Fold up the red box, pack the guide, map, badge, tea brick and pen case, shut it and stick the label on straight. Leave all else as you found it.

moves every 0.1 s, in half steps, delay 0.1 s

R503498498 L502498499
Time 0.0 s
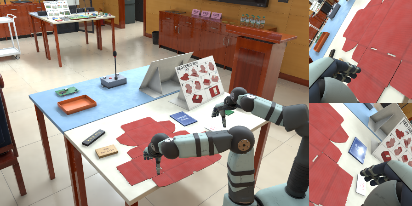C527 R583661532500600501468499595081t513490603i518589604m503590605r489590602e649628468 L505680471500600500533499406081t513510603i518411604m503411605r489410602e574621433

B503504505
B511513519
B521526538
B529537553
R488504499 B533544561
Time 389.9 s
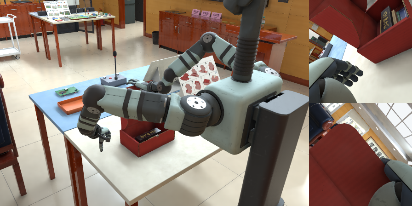C527 R480647572457583536437444553081t513469589i518611589m504610591r489611587e566571549 L448685515504599514475514404070t513502604i518420605m503420605r490419603e460590442

R498548506505500504500i500499501
R496550507506500505500
R498536506
Ri500499501
hold
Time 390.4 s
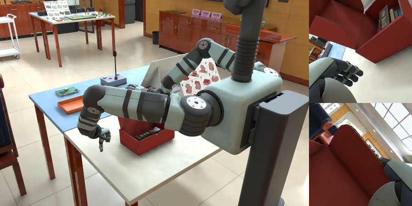C527 R478654574454580539438440551081t513469589i517610590m504610591r489611587e563578548 L448685515504599514474514404070t513502604i518420605m503420605r490419603e460590442

hold
Ri501499500
Rr501500501
L506498502499502502500
L529492507499512502500
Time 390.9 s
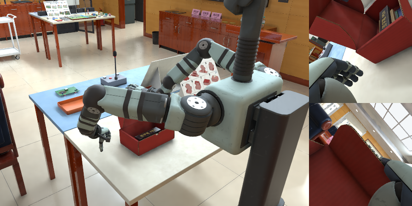C527 R478654574454580539439440551081t513469589i518609590m504610591r490611588e563578548 L448685515504599514474514404070t513502604i518420605m503420605r490419603e460590442

L556488512500522500500
L570486514500526500500
L570486514500526500500
Ri499500500r499500499 L569488515500524500500
L569494518500518500500e506494521
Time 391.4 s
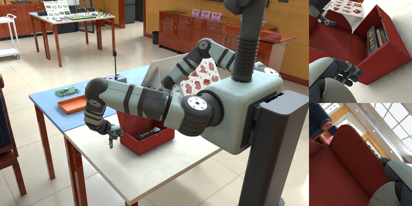C527 R478654573454580539438440551081t513469589i518609590m504610591r490611588e563578548 L462682517506599513456514411070t513502604i518420605m503420605r490419603e461586445

L565504517500510500500
L555512513
Ri500501500 L536516507
L516518503
L504520501
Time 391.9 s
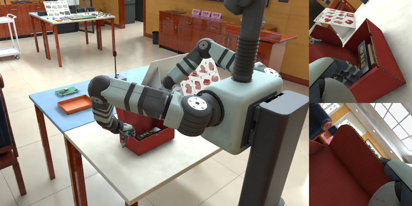C527 R478654573454580539438440551081t513469589i517610589m504610591r489611587e563578548 L475684520507599512450514414070t513502604i518420605m503420605r490419603e463586450

L500520500
Ri500499501 L500512500
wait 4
Ri501499500
Rr501499500 L503500503
hold
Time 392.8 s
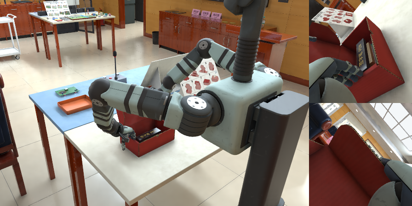C527 R478654573454580539439440551081t513469589i517610590m504610591r489611587e563578548 L475688520507599512451514414070t513502604i518420605m503420605r490419603e463589451

hold
Lm500499500
Rr500501500
R504506501502500501500
R502516504503500505500r499501501 Lm501499500
R499528504506500508500
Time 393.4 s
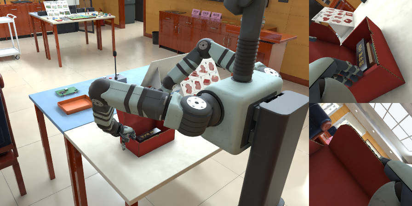C527 R478654574453579539439439551081t513469589i518610590m504610591r490611587e563578548 L475688521507599512451514414070t513502604i518420605m503419605r490419603e463589452

R499536504508500509500i499501500
R499536504508500509500
R500536506509502511500 L503500500
R500534506509502511500
R502534504509500511500i500499501r500500499
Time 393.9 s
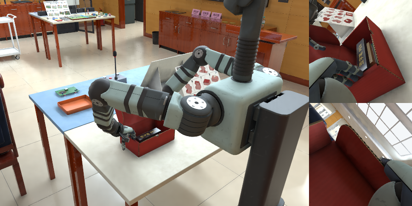C527 R477662575447572545445431546081t513469589i517611589m504610591r489611588e559586547 L475688521507599512451514414070t513502604i518420605m504419605r490419603e463589452

R502530504509500511500 Lm499500501
R502520501
R503510503502500504500
Rr500499500
hold
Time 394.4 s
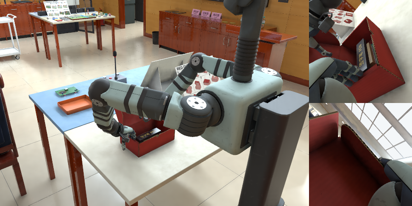C527 R476667575443567548448426543081t513469589i517610590m504610591r489611587e556593545 L475688521507599513451514414070t513502604i518420605m503419606r490419603e463589452

R506498500
R512482492495500496500 Lm500501500
R520462483489500491500 Lm500501499
R524448478488500487500i500500499r501501500
R527444475488500487500
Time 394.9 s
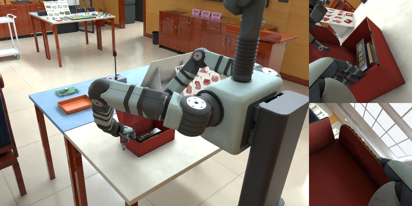C527 R478663573445570546446429545081t513469589i517610590m504610591r489610588e558588546 L475688521507599513450514414070t513502604i518420605m504419605r490419603e463589452

R528442471488500484500
R529436470485500481500
R530432468483500480500
R529436470485500481500r499500500
R520458480491500489500e525474508 Lm499500501
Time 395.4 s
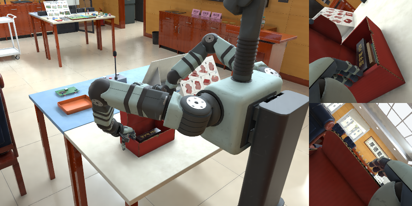C527 R486647565459584535435446554081t513469589i518610589m504610591r490611588e569573552 L475688521507599512451514414070t513502604i518420605m503420605r490419603e463589452

hold
R503498500498500499500
Lm501500500
Lm500499500
R501496498500498500500t500501502i500498502m500498502r500498502 L501498498
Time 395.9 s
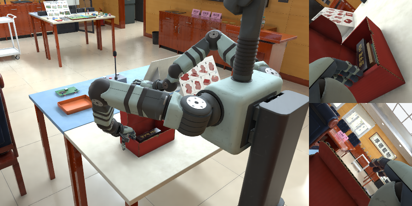C527 R487643563462587532433450556081t513469589i518610589m504610591r489611588e572569553 L475688521507599512451514414070t513502604i518420605m503420605r490419603e463589452

R494474498494490492500t500505505i500495505m500495505r500495504 L490488494
R487450494490480484500t500508507i500492507m500492507r500491507 L474476488500498500500
R481434491487474481500t500511508i500490508m500490508r500489508 L457476489500492500500
R479438490486472480500i500488508m500489508r500488508 L441484494500484500500
R473452495487476478500t500506504i500488508m500488507r500489507 L424496502500474500500
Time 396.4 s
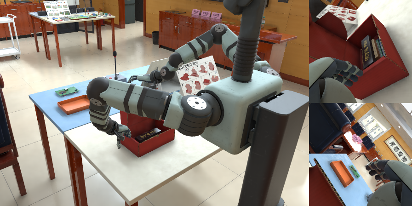C527 R484634562468592521421462548081t513478597i517601597m504602599r489601595e577563552 L468684519507599513454514412070t513502604i518420605m503419605r490419603e462587449

R462472501486480477500t500504502i500488506m500488505r500489506 L413504515500468500500
R447504507487488475500t500504502i500488505m500488503r500489504 L414508534500472500500
R437528511488496477500t500505503i500488503m500488502r500488502 L422512554500480500500
R437540511490500481500t500507504i500490501m500490501r500489500 L442518569
R447536509492500485500t500507503i500494499m500495500r500496500 L467526575
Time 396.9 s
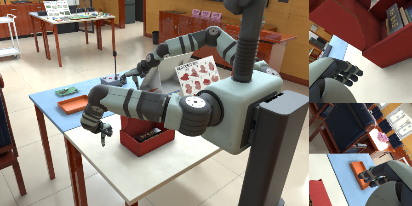C527 R471633563487599507410485542081t513485601i517580607m504584605r489584602e569564547 L446686528504599514474514404070t513502604i518420605m503419605r490419603e462594451

R472520505497500492500t500508503m500495500r500496500 L505538573500500503500
Rt500510502i500502499r500497500 L536546566
Rt500511501i500501500 L552540550
Rt500504501i500497500 L552528537
R503498500500500500500t500512502i500490500m500495500 L547516528
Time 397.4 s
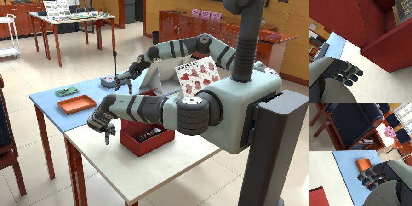C527 R466637564492600504410491542066t513499605i517578606m504577605r489578602e560571542 L451697544504599513474514404070t513502604i518420605m503419605r490419603e469609466

Rt500499500i501500500m500499500 L543508521
R501500498t500500499i500503500 L528502511
L513498503
Rt500499499
Ri500501500
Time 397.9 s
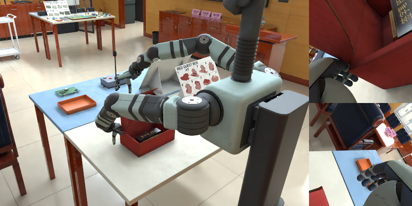C527 R466637564492600504410491542063t512500605i517576606m504576605r489578602e560572542 L457699548503599514474514404070t513502604i518420605m503419605r490419603e471610469

Rt500512501i500493500m500496500
Rt500499500i500500499m500501500
Rt500502500i500499500m500499500 L504498498
R506500500t500496499i500504500m500502500
L504496498
R506498500
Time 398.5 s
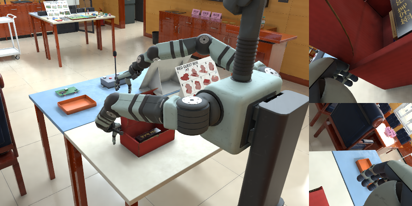C527 R466637564492600504410491542059t512503605i517575606m504575605r489578602e560572542 L457699548503599514474514404070t513502604i518420605m503419605r490419603e471610469

hold
L504498498
R511508494498500499500 L507498495
R520524480498500496500 L511498491
R529534470498500493500 L511496491
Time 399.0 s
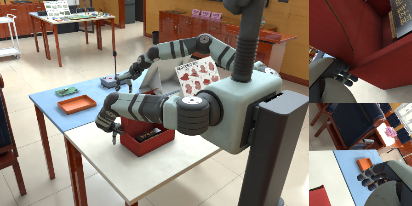C527 R467638563493600503410492542062t512502605i517576606m504576605r489578602e560571542 L458699548503599514475514404070t513502604i518420605m503419605r490419603e471609469

R534532464498500493500 L508496494
R537528461497500495500 L505498497500500500500
R538528459495500493500
R538530459e508504512
R537532461500500500500
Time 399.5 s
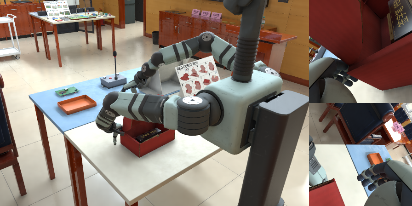C527 R475646553499600501409499542062t512502604i517576606m504576605r489578602e562570544 L459698547504599514475514404070t513502604i518420605m503419605r490419603e470608468

R537534461502500504500
R536536462503500505500
R534536464503500508500
R532538467504500511500t501501500
R531538471505500515500
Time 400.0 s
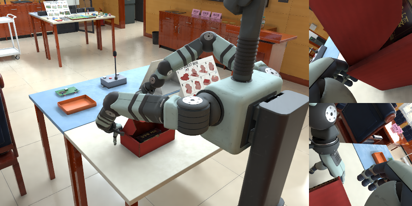C527 R482654544496600503409495542063t512501604i517576606m504576605r489578602e565570547 L459699547504599514475514404070t513502604i518420605m503419605r490419603e470608468

R527538475509500521500t502502500
R523536480510500525500
R521536481512500526500
R517528486510502522500t501504501
R509516492t501505501
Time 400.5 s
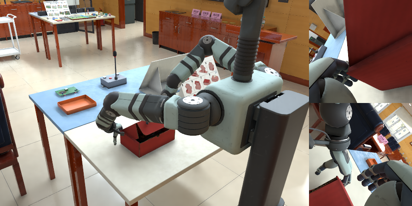C527 R488664538476597511412474540064t513500604i517576606m504576605r489577602e565574549 L459698547503599514475514404070t513502604i518420605m503419605r490419603e470608468

hold
hold
R500500500t500505501
R499502502500500497500
R495508503495500490500
R492514506492500485500t500505500
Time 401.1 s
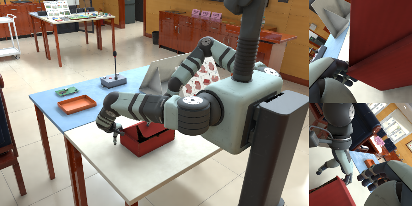C527 R489666537476596512413473541063t513501605i517576606m504576605r489577602e564576549 L459698547504599513475514404070t513502604i518420605m503419605r490419603e470608468

R491516508492500482500t500506500
R493518508495500488500
R499518504500500497500t499507500
R503520503505500507500t499508500
R506518500508500515500
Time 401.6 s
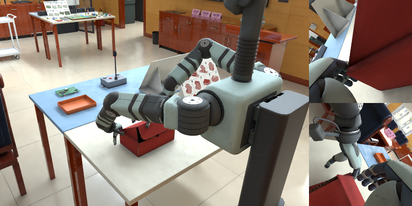C527 R488670538485599507411484542064t514499604i517576606m504576605r489577602e563578548 L459698547504599513475514404071t513502604i517419605m503419605r490419603e470608468

R506516500508500515500t498509501e501524508
Rt498509501
Rt497510501
hold
Li501501500
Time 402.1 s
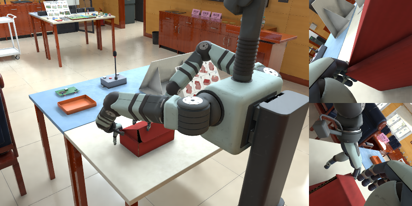C527 R489672537479597510412477541064t514500604i517576606m504576605r489577602e563581549 L459698547504599513475514404071t513502604i517419605m503419605r490419603e470608468

Rt497511500
R502498501
R507492495502500504500
R512486489503500505500
R516484485503500505500
R516484482503500505500
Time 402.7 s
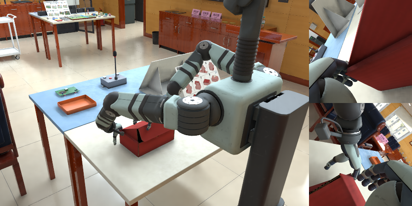C527 R490671536478597511412475541058t511506604i517576606m504576605r489577602e563580549 L459698547504599513475514404071t513502604i517419605m503419605r490419603e470608468

R516486482503500505500t500502501 Li501501500
R513490485502500504500t501499501
R509494492t501497501
Rt502496500
Rt502495500 Li501500501
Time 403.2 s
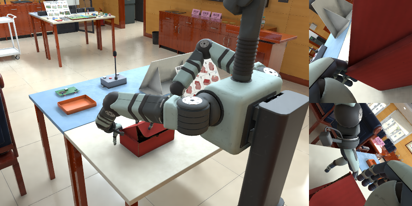C527 R493668532474596512413472540055t511509605i517576606m504576605r489577602e563578549 L459698547504599513475514404070t513502604i518420605m503419605r490419603e470608468

Rt502495499
Rt501495499
R502500501502500504500
R499504504505500512500 Li501501500
R498510509508500518500t500498500
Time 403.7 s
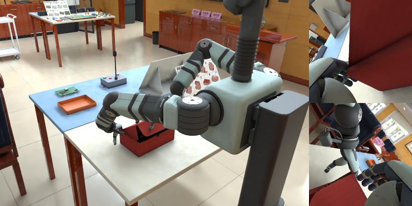C527 R493668532473596513413470540062t513502604i517576606m504576605r489577602e563579549 L459698547504599513475514404071t513502604i518419606m503419605r490419603e470608468

R495516512507500519500
R493518515507500514500t499500500
R491516516503500508500t499502500 Li500501500
R488516516502500501500t498503500
R488516516500500497500t498504501
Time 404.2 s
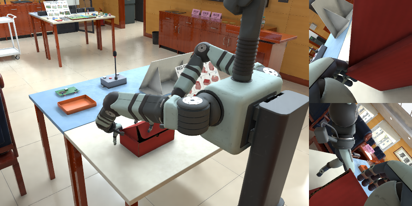C527 R490672535462591518418458538065t514498604i517576606m504576605r489577602e561582548 L459698547504599513475514404071t513502604i518419606m503419605r490419603e470608468

R491512513498500496500t498504501
Rt497505501
Rt497506501
Rt497507500
hold
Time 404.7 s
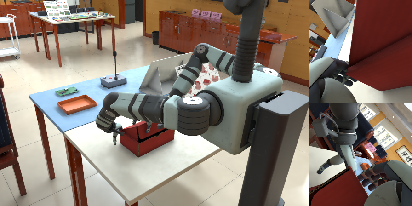C527 R488674538464592517417460539065t514499605i517576606m504576605r489577602e560583548 L459698547504599513475514404070t513502604i518420605m503419605r490419603e470608468

R500500503t497507500
Rt497506500
Li501500500
Rt497505500
hold
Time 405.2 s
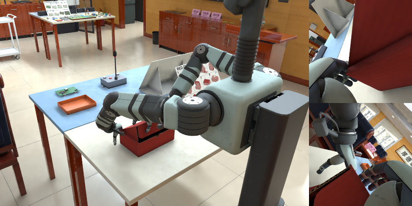C527 R488674538464592517417460539062t513502604i517576606m504576605r489577602e560583548 L459698547504599513475514404070t513502604i518420605m503419605r490419603e470608468

R503502500502500504500
R507512498505500510500
R511520494508500515500
R516524490507500514500
R519520487505500512500
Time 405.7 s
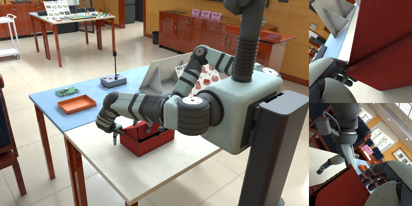C527 R489676537460590519418456538061t512503604i517576606m504576605r489577602e559586547 L459698547504599513475514404071t513502604i518419605m503419605r490419603e470608468

R523512486505500510500
R529508482503500508500t498501501
R531506482502500507500 Li500501500
R529510485503500505500t499499500 Li499500500
R527518497t500498500i501499500m499500500
